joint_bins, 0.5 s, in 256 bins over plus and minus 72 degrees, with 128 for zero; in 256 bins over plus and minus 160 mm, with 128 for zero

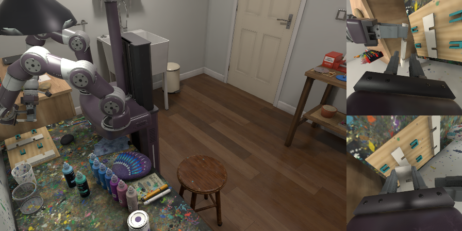R joints 26 1 51 106 63 33 -67, 382 -226 119, 30 39 -87, 22 86 46, 39. L joints -26 37 17 87 73 47 -60, 444 -170 178, -7 -75 -66, 44 57 -69, 30. Torso joints 649. Base. Camera 324 1054 829, -46 -69 -56, -83 55 0

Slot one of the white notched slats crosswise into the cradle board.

139 125 142 127 152 150 113 85 128 128 128 128 128 128 128 82 128 128 128 128
